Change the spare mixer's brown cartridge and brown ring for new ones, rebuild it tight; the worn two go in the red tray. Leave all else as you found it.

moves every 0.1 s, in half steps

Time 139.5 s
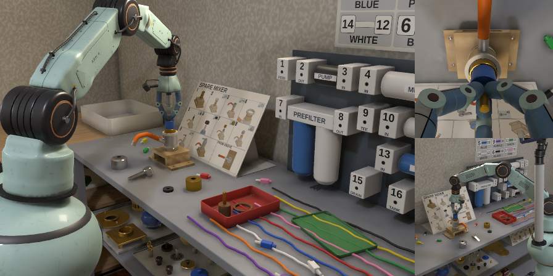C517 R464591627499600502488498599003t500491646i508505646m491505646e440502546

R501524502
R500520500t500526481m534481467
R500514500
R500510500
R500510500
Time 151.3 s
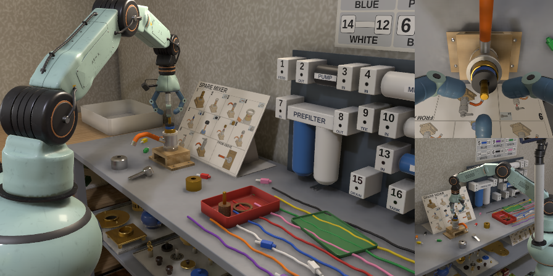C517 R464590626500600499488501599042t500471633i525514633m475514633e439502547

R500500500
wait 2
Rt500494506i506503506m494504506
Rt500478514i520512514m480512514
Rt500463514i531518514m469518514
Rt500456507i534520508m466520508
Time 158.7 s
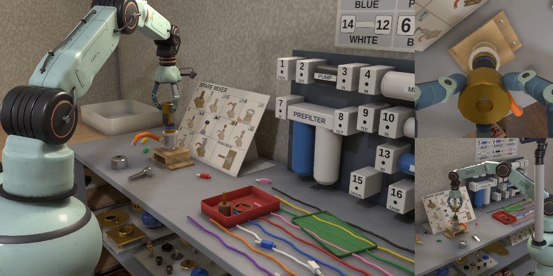C517 R464583627500600500454500411045t500471645i526515646m474515645e439501546

R500524500
R500534500
R500542500
R501544501
R500542500
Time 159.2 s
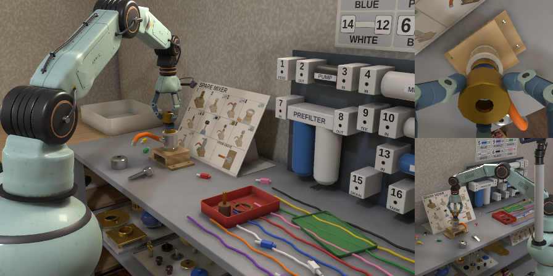C517 R464591627500600500454500411045t500471645i526515646m474515645e440504548

R500530500
R500518500
R501512499
R501512499
R500512500
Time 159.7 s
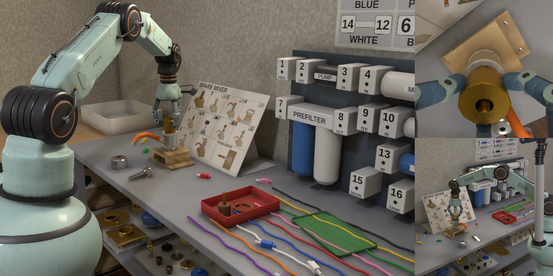C517 R465598627500600500454500411045t500471645i526515646m474515645e440506549

R500512500
hold
hold
R500502500500522500500m537482478
R500502500500548500500
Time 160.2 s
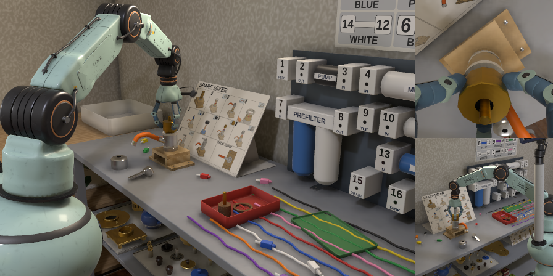C517 R464600627500600500448500414045t500470645i527515645m474516645e440506549

R500502500500574500500
R500502500500596500500
R500502500500606500500
R500502500499608501500
R500502500499606501500
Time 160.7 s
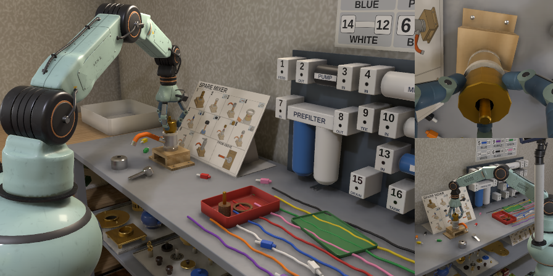C517 R464600627500600500401500485045t500470645i527515646m474516645e440507549

R500502500500606500500
R500502500500608500500i462481477m535480478
R500502500500608500500
R500502500500606500500
R500502500500606500500
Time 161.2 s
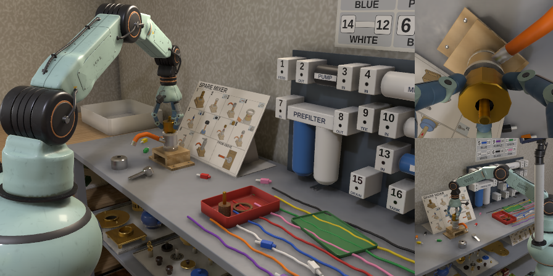C517 R465600627500600500435500576045t500470645i527515646m474515645e440507549

R500502500501608502500
R498502501501608502500
R500502503499606501500
R501502501499606501500
R501502501500606500500
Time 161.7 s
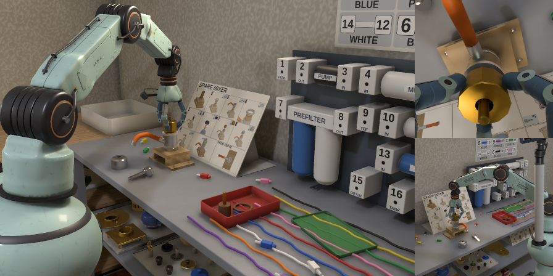C517 R464600627500600499521501598045t500470645i527515646m474515645e440507549

R501502502500606500500
R501502502501606502500
R501502502501608502500
R501502502500606500500
R501502502500606500500
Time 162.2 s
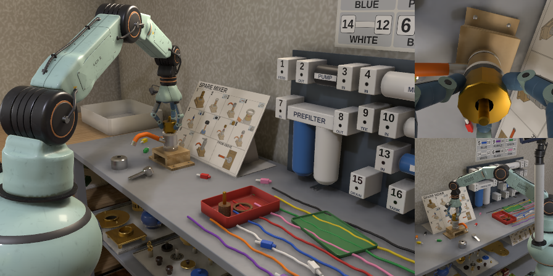C517 R464600627500600500597500524045t500470645i527515646m474515645e440507549

R501502502500608500500
R501502502500608500500
R501502502500608500500
R501502502501606502500
R503502500501606502500
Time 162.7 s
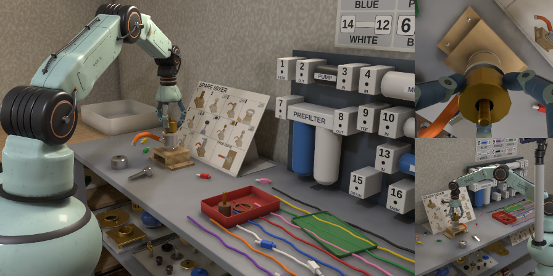C517 R464600627500600500571500430045t500470645i527515646m474515645e440507549

R503502500500606500500
R500502500500608500500
R500502500500600500500
R501502499500560500500
R500502500500522500500
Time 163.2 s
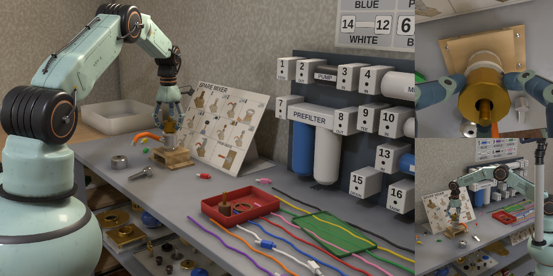C517 R464600627500600500492500400045t500470645i527515646m474515645e440507549

hold
hold
R501500499500496500500t500521491i470485484m529485485
R501496499500494500500t500507498i489495497m511495497
R500496500500490500500t500499500i501500500m500501500
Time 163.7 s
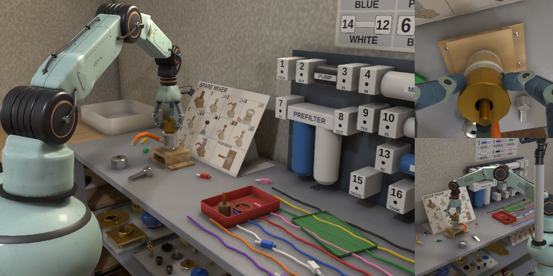C517 R464600627500600500492500400046t500470645i527516646m473515646e440507549

R500498500500478500500t500497500i503501500m498502500
R500498500501444499500t500497500i503501500m498502500
R500498500501410499500i502501500
R500500500500394500500
R500500500500392500500t500498500i502501500m498501500
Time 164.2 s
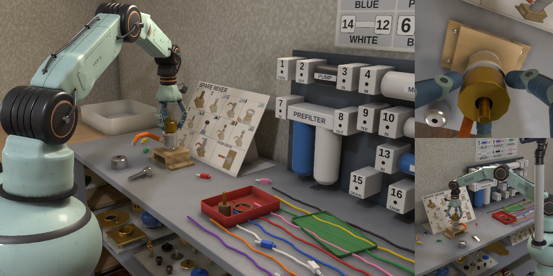C517 R464599627500600500551500414053t500466645i530517646m471517646e440506549

R500500500500392500500t500497500i502501500m497501500
R500500500500392500500t500497501i502501500
R500500500500392500500
R500500500500392500500m499501501
R500500500500392500500
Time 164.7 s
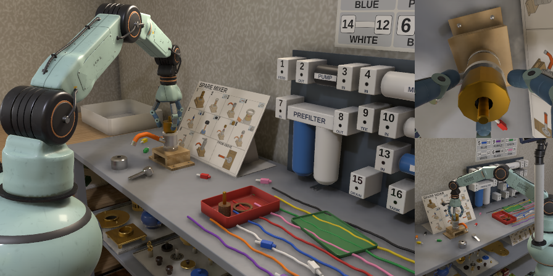C517 R464599627500600500600500500059t500463646i532518646m468518646e440506549

R500500500500392500500
R500500500501390499500
R500500500501390499500
R500500500500392500500
R500500500500392500500
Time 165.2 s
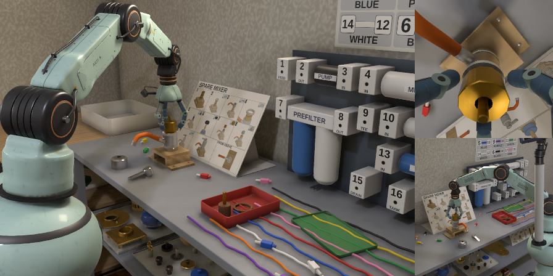C517 R464599627500600500551500586059t500463646i532518646m467519647e440506549

R500502500500392500500
R500500500499390499500
R500500500499390499500
R500500500500392500500
R500500500500390500500
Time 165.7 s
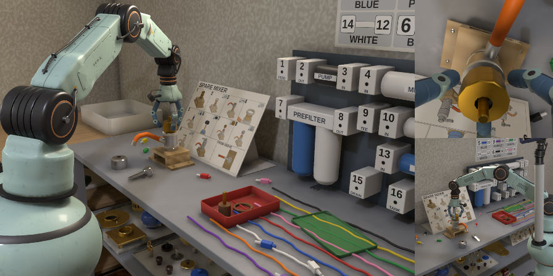C517 R464599627500600500460500592059t500463646i532518646m467519647e440506549

R500500500500392500500
R500500500500392500500
R500500500501392499500
R500500500501392499500
R500500500500392500500
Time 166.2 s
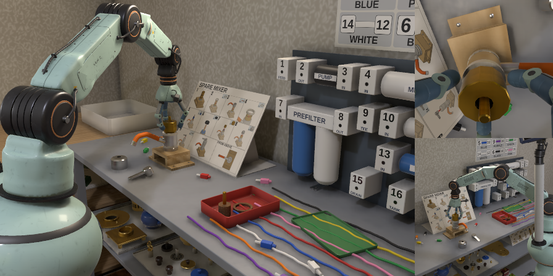C517 R464599627500600500401500512059t500463646i532518646m467519647e440506549

R500500500500392500500
R500500500501392499500
R500500500501392499500
R500500500500400500500
R500500500500436500500
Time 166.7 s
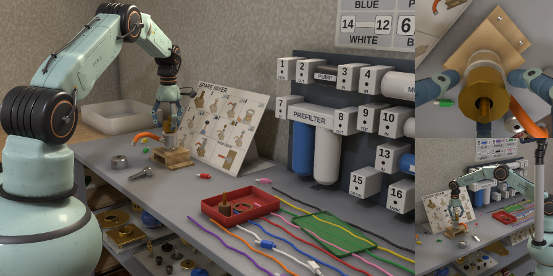C517 R464599627500600500438500421059t500463646i532518646m467519647e440506549

hold
hold
hold
R500500500500504500500t500511501i491495501m510494500
R500500500500512500500t500507498i491495498m510494497
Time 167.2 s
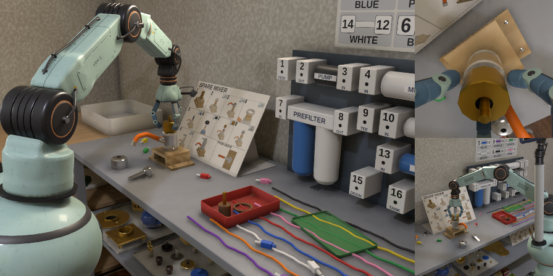C517 R464599627500600500453500412055t500465647i531518646m469518647e440506549

R500500500500548500500t500503500i497499500m504498500
R500500500500584500500t500508498i492495497m508495497
R500500500500600500500t500520493i476487490m523486490
R500500500498602501500t500531486i464480479m535479478
R500500500498602501500t500533484i462478475m537477475
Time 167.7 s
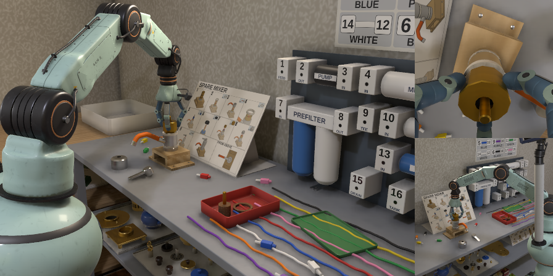C517 R464599627500600500410500457046t500470646i527515646m474516646e440506549

R500500500500602500500t500532484
R500500500500602500500
R500500500499602501500
R500500500499602501500
R500500500500602500500
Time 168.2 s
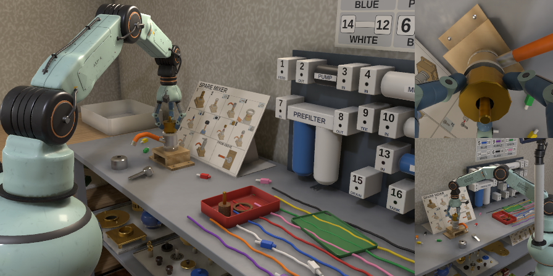C517 R465600627500600499414500551045t500470646i527516646m475516646e440507549

R500500500500602500500
R500500500501602501500
R500500500501602501500
R499500501500604500500
R498500501500604500500
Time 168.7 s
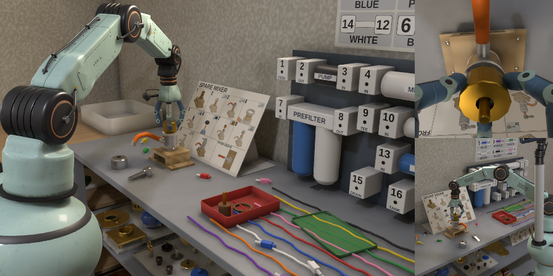C517 R465600627500600500504500600045t500470646i527516646m475515646e440507549

R499500501501602501500
R500500500501602501500
R501500501500602500500
R500500503500602500500
R501500502501602502500
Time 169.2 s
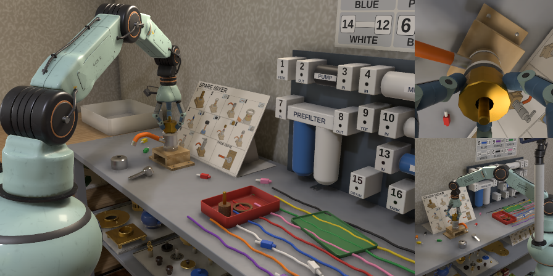C517 R464600627500600499585500553045t500470646i527516646m474515646e440507549

R501500502501604502500
R501500502500604500500
R501500502500602500500
R501500502500602500500
R501500502500602500500
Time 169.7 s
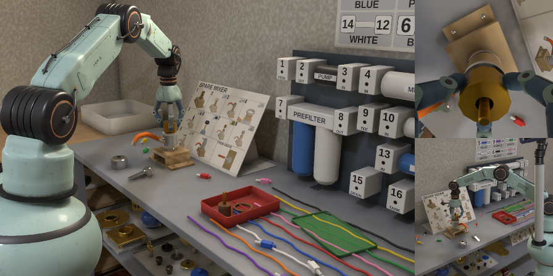C517 R464600627500600499591500459045t500470646i527516646m474515646e440507549

R501500502500602500500
R503500500500602500500
R503500500500602500500
R502500499500604500500
R502500499500596500500
